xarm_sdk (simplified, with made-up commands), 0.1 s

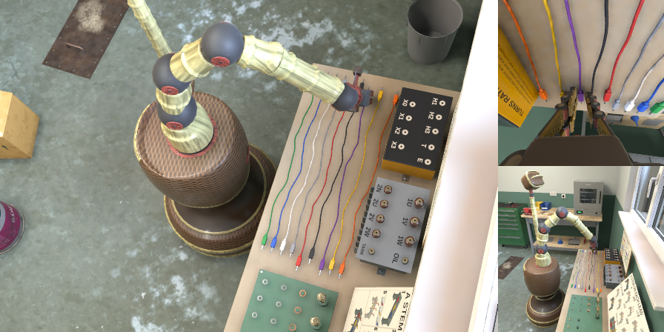R 621 132 30, 22 46 -86, -97 21 -13, 19. Camera 609 -799 1788, -19 35 -92, 98 9 -17
arm.set_servo_cartesian([621.2, 131.6, 30.0, -171.4, 29.6, -98.2])
arm.set_gripper_position(121)

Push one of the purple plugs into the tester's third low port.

arm.set_servo_cartesian([621.3, 133.0, 25.3, -171.2, 29.8, -98.1])
arm.set_gripper_position(0)
